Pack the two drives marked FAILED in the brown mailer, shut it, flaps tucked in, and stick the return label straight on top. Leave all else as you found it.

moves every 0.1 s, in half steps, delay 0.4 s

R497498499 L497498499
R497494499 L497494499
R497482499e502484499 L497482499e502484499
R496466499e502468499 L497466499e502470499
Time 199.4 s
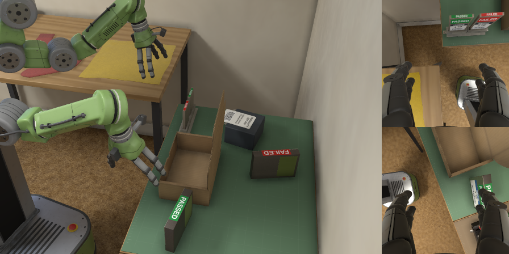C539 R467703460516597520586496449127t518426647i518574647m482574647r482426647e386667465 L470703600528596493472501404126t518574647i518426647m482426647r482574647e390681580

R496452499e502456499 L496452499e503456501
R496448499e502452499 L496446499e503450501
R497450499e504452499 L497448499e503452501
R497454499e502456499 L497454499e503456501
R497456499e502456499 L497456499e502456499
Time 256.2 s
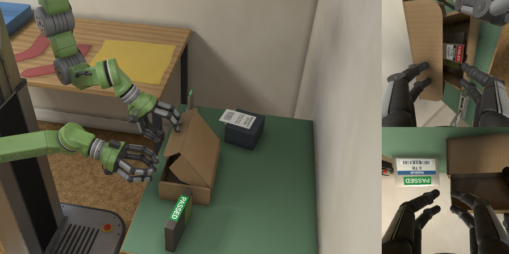C539 R474712468593528475526500597019t519482647i518517646m482516646r482482646e344682458 L487705504567574487428568514063t518538647i518459647m482463647r482538647e401688568

R542458474497496527500t500498501r500498502
R557462475497492527500i500504502 Lm500502500
R568466477497488527500
R579472482498484529500 Li500501500
R587478488498480530500 Lm500501500
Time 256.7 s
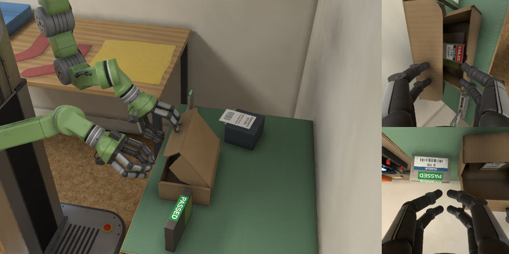C539 R476702460583548473527507596009t519487645i518512645m482511645r482487645e351683467 L487705504567574487428568514061t518538647i518461647m482463646r482538647e401688567

R590488495501478532500
R588498502502478535500 Li500501500
R581508513503478537500e640470488
R575516524505478538500e632462489 Lm500500501
R564528536507480542500e623456494 Li500501500
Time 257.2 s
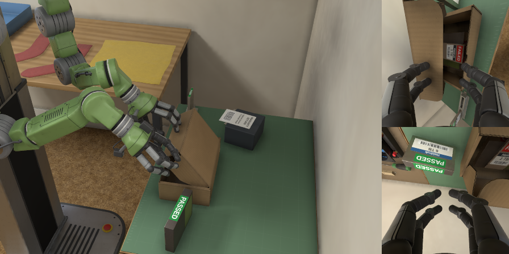C539 R496695455572567482510515598014t519485646i518515646m482515646r482485647e385684471 L487705504567574487428568514061t518538647i518461647m482463646r482538647e401688568

R556534548506482545500
R542540557506484545500 Li500501500m500499501
R531542561505488543500
R517540558503492537500 Lm500499501
R505534549502494529500
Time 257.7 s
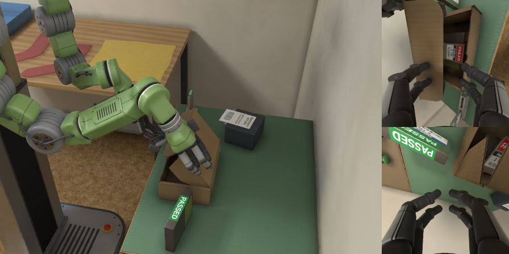C539 R515700462545589497486510598014t519485646i518515646m482515646r482485647e419673469 L487706504567574487428568514060t518538647i518462647m482463646r482538647e401688568

R492526531504496516500 L498510501
R484516514 L494518502500498500500i500499500m500498501
R482510504501500497500 L491532503
R485508501501500496500 L489540504500498500500
R485508501502500493500i500502501 L489544504
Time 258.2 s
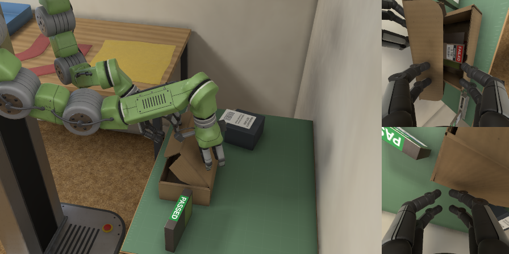C539 R520711476513599503475501597014t519485646i518515646m482515646r482485647e436663473 L487706504567574487428568514060t518538647i518462647m482463647r482538647e400688568

R485506501503500490500 L491544503m500501500
R485506501503500490500i500503501 L492544503
R484504502503500490500 L494542502
R482506502503500490500 L494540502
R480506503501500491500 L494538502
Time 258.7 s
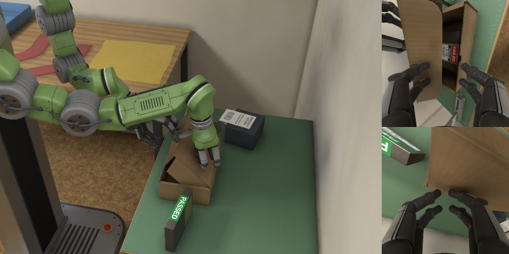C539 R517713477517599504475500597013t519485646i518513646m482515646r482485647e430667472 L484714504568573488429569513061t518538647i518462647m482461647r482538647e397689572

R478506504501500491500i500504501 L494534502
R476506504503500490500 L492532501m500498501
R476506504503500490500i500505502 L492528501
R475506503501500491500 L492524501i500498501m500498500
R480506503502500493500i500505502 L494516502m500497500
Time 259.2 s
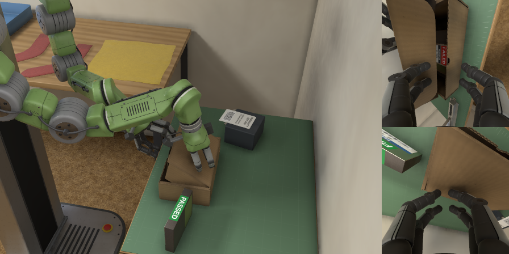C539 R513714478525597506475500597013t519485646i518513646m482515646r482485647e421673472 L482724505567573488428568513059t518538647i518463646m482463647r482538647e396690575

R484504504i500505502 L498508501
R490504502 L500502500
Ri500506502 L500500500i500497501m500496500
Li500496500
hold
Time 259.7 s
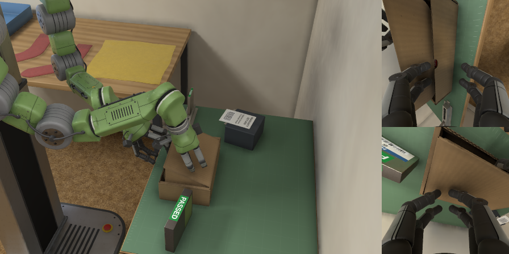C539 R508715479533594508475500597014t519485646i518514646m482515646r482485647e413677472 L480730505567573488428568513059t518538647i518463647m482463647r482538647e395690576

Lm500496500
R490504502499500498500i500506502 L494494502i500496500
R482508504501500497500 L486490503m500496500
R470514505501498497500 L476482509i500496500m500495500
R460518506501498496500i500507502 L470476517503502501500t500497500i500501500m500501500r500497500
R456522507 L479474535505504502500t500492500i500510500m500510500r500491500
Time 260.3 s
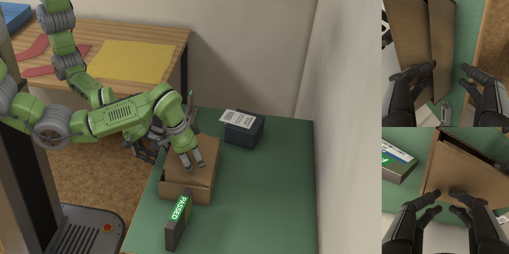C539 R507715479533594508475500597014t519485646i518514646m482515646r482485647e412677472 L480730505567573488428568514059t518538647i518463647m482463647r482538647e395690577

R458526509 L497470552508506504500t500488500i500512500m500512500r500488500
R467528508i500504501 L525468570510508505500t500488500i500512500m500512500r500488500
R477524506 L546470579513508506500t500493500i500511500m500512500r500493500
R486518503i500502501 L563472581510508505500t500494499i500509498m500509498r500491498
R494510500i500501501 L573478580507506502500t500498500i500502500m500501500r500498500
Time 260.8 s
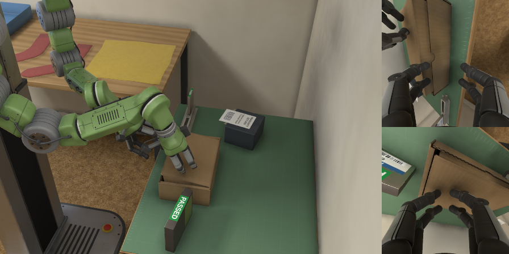C539 R499719480536593509475500597017t519485646i518517647m482515646r482485647e401681472 L475725511566574488427567517052t518533647i518466647m482465647r482533647e390688582

R495496498i500500501 L583484576504506499500t500498500i500502500m500502500r500497500
R493482492 L586490573503508497500t500491497i500512496m500513496r500488496
R489466476i500498500 L591496569499510496500t500499500i500501500m500501500r500499500
R483456457i500497499 L594502566495510493500t500497499i500504499m500504499r500495499
R471460438 L596510561490510491500t500504501i500495502m500495502r500506502
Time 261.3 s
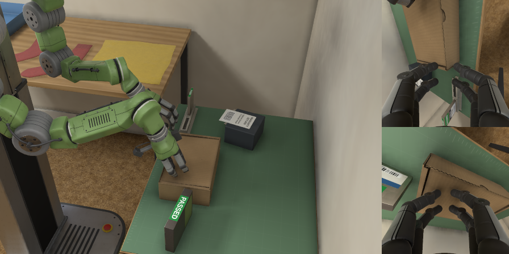C539 R495723481536593509474500597018t519485647i518518647m482515646r482485647e398682472 L490718532562578489426562527029t518522646i518478646m482477646r482522646e387687575

R466466429i500498499 L594518553488512491500t500502501
R470474434 L584520544488512491500r500504501
R477480447 L570520536488510491500
R483488464 L549518523492508495500
R490492478 L528512513494504496500
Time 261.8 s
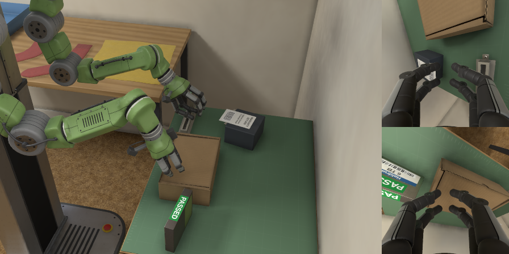C539 R491714471536593509474500597016t519485647i518516647m482515646r482485647e395680470 L515719549564574479432567530022t518520646i518481646m482481646r482518646e402689568

L512504504
hold
hold
hold
L499506498
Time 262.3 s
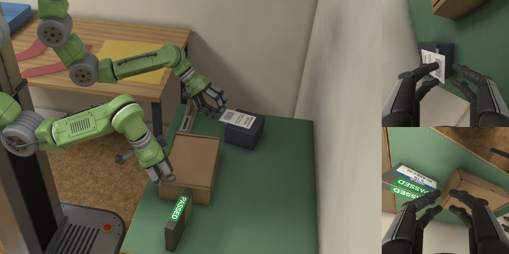C539 R486710460536593509474500597015t519485647i518515647m482515646r482485647e393680468 L530723556566568469438573529025t518521647i518480646m482480646r482521646e412689569

L503510497
L511512494
L516512492500502500500t500497500i500502500m500502500r500498500
L518508491t500495500i500504500m500504500r500496500
L516502490t500495500r500496500
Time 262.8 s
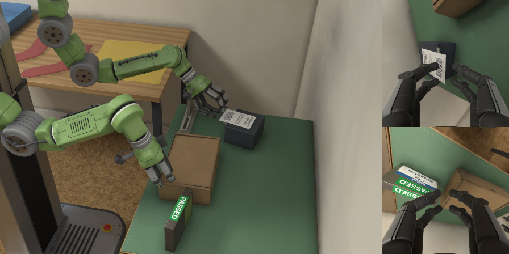C539 R486710460536593509474500597015t519485647i518515647m482515646r482485647e393680468 L530724556566568469438573529025t518521647i518480646m482480646r482521646e412689569

L509500495t500495500i500504500m500504500r500496500
Lt500495500i500504500m500504500r500496500
L498498501t500495500i500504500m500504500r500496500
Lt500495500i500504500m500504500r500496500
Lt500495500i500504500m500504500r500496500
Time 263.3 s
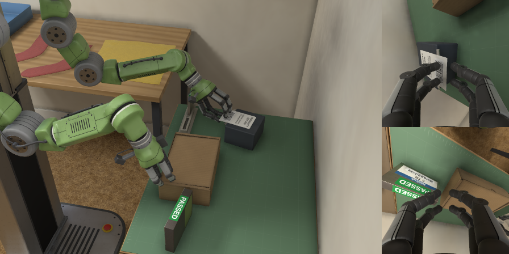C539 R486710460536593509474500597015t519485647i518515647m482515646r482485647e393680468 L534727553566568468438573530017t518516647i518483646m482483646r482517646e416689569

Lt500495500i500504500m500504500r500496500
Lt500499500i500499500m500499500r500495500
L497496499i500499500m500499500r500495500
L499488498t500501499r500495500
L501478497t500498500i500501500m500501500r500499500
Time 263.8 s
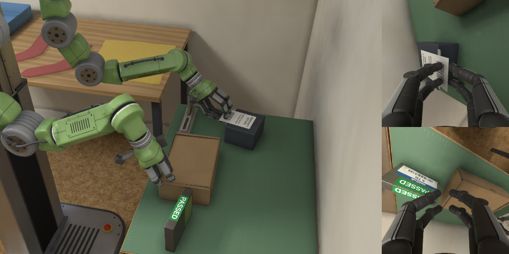C539 R486710460536593509474500597015t519485647i518515647m482515646r482485647e393680468 L535726553566568468438573530005t518509647i518488646m482488646r482512646e416689569

L502466499t500495498i500506498m500506498r500496498
L504454499t500491497i500511496m500511496r500492496
L505446496t500497500i500504500m500504500r500498500
L508440493t500501501i500499501m500499501r500500501
Re502498499 L507440491t500498499i500504499m500503499r500495498e523498498
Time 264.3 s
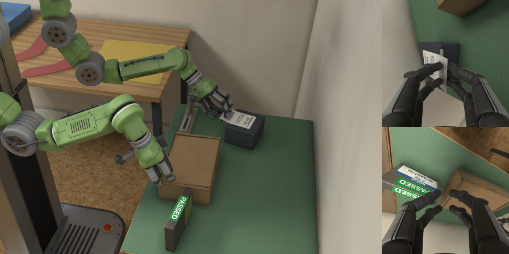C539 R486710460536593509474500597015t519485647i518515647m482515646r482485647e393680468 L535724553566568468438573530004t518508647i518487647m482487647r482506646e417688569

L506438487499498498500t500494496i500509495m500509495r500489494
L497444475497494499500t500492495i500511494m500511494r500488493
L486450460497490499500t500493496i500510495m500511495r500489494
L470462441497488499500
R496498499 L458472426496486499500r500490495
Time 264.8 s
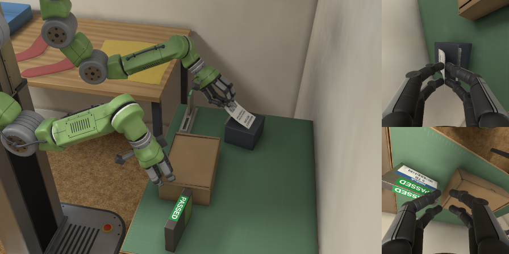C539 R486710460536593509474500597015t519485647i518515647m482515646r482485647e393680468 L537709552566568468439573530000t518505646i518491646m482491646r482505646e422687568

L450484420496486499500i500509496
L447492419497486499500
L444500420497488499500
L444506420497488499500
L442510421499490498500
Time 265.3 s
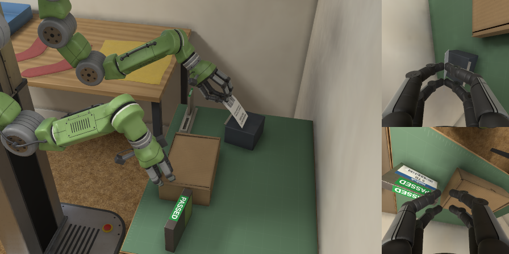C539 R486710460536593509474500597015t519485647i518515647m482515646r482485647e393679468 L531699537570567474436574521000t518504645i518492645m482492645r482504645e416687565

L442512421501492496500
L442512421501494496500
L442514423501496496500
L450514431501496496500
L459510445502498495500
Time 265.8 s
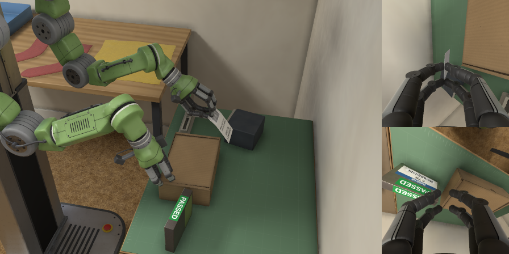C539 R486710460536593509474500597015t519485647i518515647m482515646r482485647e393679468 L516700516573566481436575513000t518504645i518492645m482492645r482504645e408688563

L471506461501498496500
L483504476
L492502490
hold
hold
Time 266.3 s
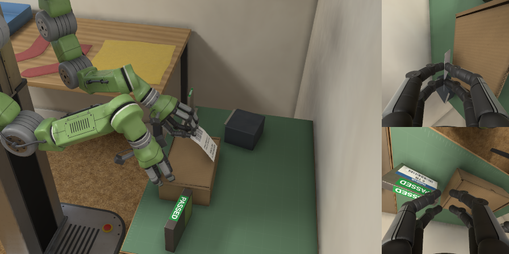C539 R486710460536593509474500597015t519485647i518515647m482515646r482485647e393679468 L504703498577562486439578512000t518504645i518492645m482492645r482504645e406688561

Li500508497
hold
hold
L499498503
L499498503502500499500
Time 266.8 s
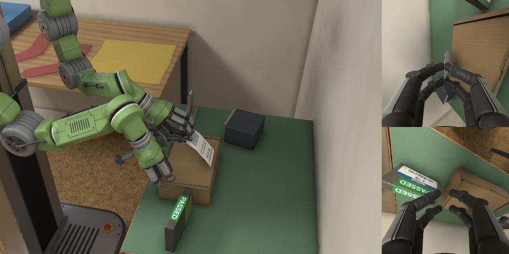C539 R486710460536593509474500597015t519485647i518515647m482515646r482485647e393679468 L503704496577562485439579511000t518504645i518492645m482492645r482504645e406688561

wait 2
R510496505502498499500e508488499 L498502501e497486503
R527494509503492497500 L498508501
R549490518505486496500 L498516501
R565492528507480495500 L495524504
R577486536506476494500 L491524503
R575488543506476494500 L484528504
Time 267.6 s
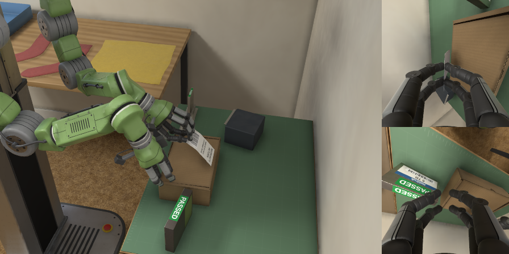C539 R488709460536593511473499596015t519485647i518515647m482515646r482485647e395678468 L503704496577562486439579512000t518504645i518492645m482492645r482504645e406687561

R567492550504476494500 L479530506
R557498558502478495500 L475530507
R546506568501478496500 L474532505
R537518574499478496500 L479534506
R526532578497480497500 L484536504
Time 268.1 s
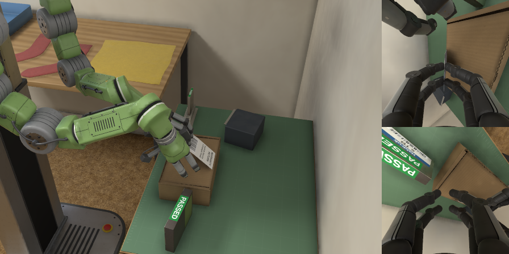C539 R506707469537590523455496589015t519485647i518515647m482515646r482485647e412674466 L501711497577562486439579512000t518504645i518492645m482492645r482504645e403688564

R515542577496482499500 L488534502t500495498i500505498m500508496r500492496
R504546564494486500500 L490524502t500498499i500502499m500503499r500497499
R499544545496492499500 L494514502t500501500i500499500m500499500r500501500
R497538522497496499500 Lt500502500i500499500m500499500
R498530507 L500498500t500502500i500498500m500498500r500502500
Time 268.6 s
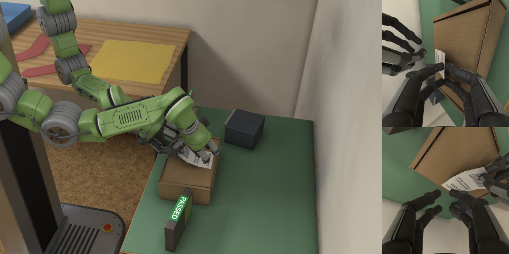C539 R517713488533590529438498579015t519485647i518515647m482515646r482485647e421672471 L495720498577562486439579512000t518504645i518492645m482492645r482504645e400689568

R498522501 L502494499t500503500i500497500m500497500r500503500
R496520499 L502494499t500502500
L502494499t500507500i500495501m500494501r500509500
Lt500509500m500496501r500510500
R496520499t499500501 L496498501t500509500r500510500
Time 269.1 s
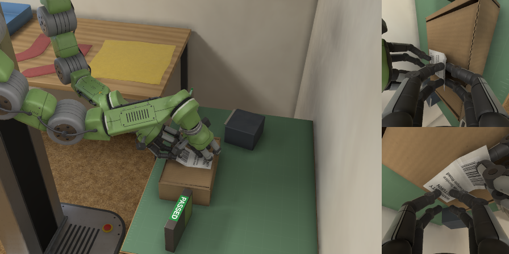C539 R518722496532591528434500575015t519485646i518515646m482515646r482485647e421674474 L495722498578562486439579512001t518507645i518490645m482490645r482506646e400689568

L494498500t500507501i500497501m500498501r500508500
L490498502t500505500
L488498502i500497500m500497500r500508500
Rt500499501 L486500503t500503500i500498500m500498500r500507500
Ri500498502 L484500504t500501500
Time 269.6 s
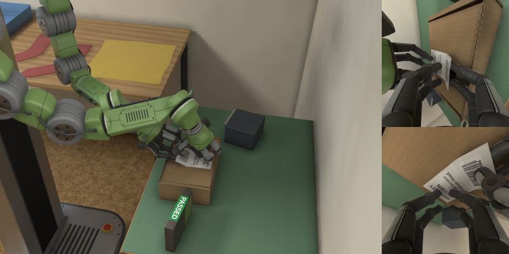C539 R518722496532591528434500575015t518486646i518516646m482515646r482485647e421674474 L495721498578561486440579511016t518518646i518485646m482485646r482515646e400689568

Rt500498501 L484500504t500497500
L482500504t500499500i500502500m500502500r500502500
Rt500498501 L482500504t500496499i500507498m500507498r500494498
L486502503t500499500i500499500m500498500r500504501
R497522499 L494500500
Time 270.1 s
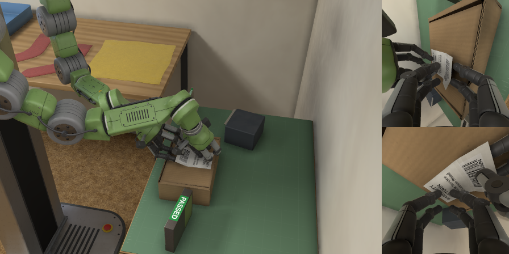C539 R518722496532591528434500575014t518486646i518516646m482515646r482485647e421674474 L495721498578561485440579512023t518522646i518482646m482483646r482518647e400689569

R497522499 L496498499t500502501i500494501m500494501
L496500501
L496500501t500501500
L496500501
Ri500501501 L496500501t500501500i500499500m500498500r500501500
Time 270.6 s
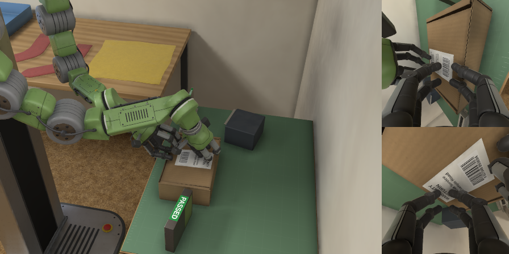C539 R518721496532591528434500575014t518484647i518514647m482515646r482485647e422674474 L491721499578562486440579512020t518519646i518483646m482482646r482519646e399688570

Rt501500500 L496500501i500499500
L496498499m500499500
L494498500
L494500502
Ri500501502
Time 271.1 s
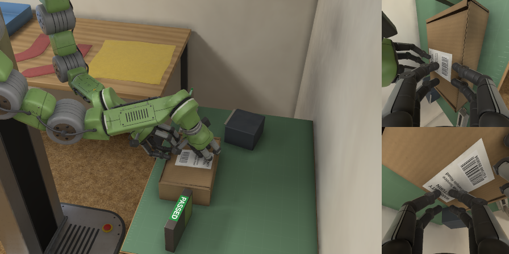C539 R518722496532591528434500575014t518484647i518514646m482515646r482485647e422674474 L490721499578562486440579512025t518520646i518480647m482480646r482520646e398688571

Rt501500500 L500500500
hold
Ri500502502
Rt500501500
hold
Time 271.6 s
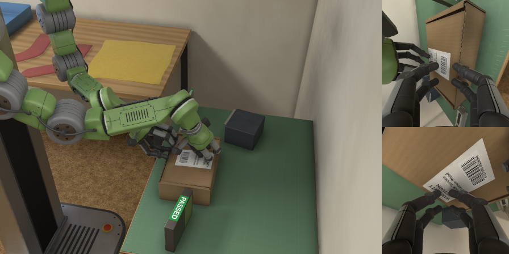C539 R518722496532591528434500575014t518485647i518514646m482515646r482485647e422674474 L488720499578562486440579512025t518521647i518479647m482479646r482521646e398688572

hold
L500500500
R496518499t501501500i500503502 L499498504
R496510499 L501494515
R497500497500502500500 L503486533t500506500i500494500m500494500r500506500
R498488494500506500500 L503478554t500511500i500488500m500489500r500512500
R501482491500514500500t500505500i500495500m500496500r500506500 L509472571499500503500t500511500m500489500
R505484490502522499500t499505500i500492499 L519468582500502506500
R506494487502526499500t499505500i500492499m500495500r500506500 L536468587500502513500
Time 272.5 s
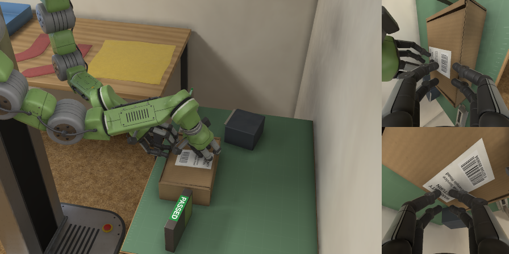C539 R518721496532591528434500575014t519485647i518515647m482515646r482485647e421674474 L489719503577562486439579512028t518522647i518478647m482478646r482522646e396688574

R509500484500528500500t500505500i500493499m500495500r500506499 L552470590500504517500
R510502481500526500500t500505500i500494499m500495500r500505499 L564472590500504519500r500501500
R509504484499526498500t500504500i500496500m500495500r500504500 L569472592501504521500
R504510488499520498500t500501499i500498499m500499499r500501499 L568472588501506521500
R496516495500510500500t500505498i500493497m500494498r500506498 L559474581500506519500
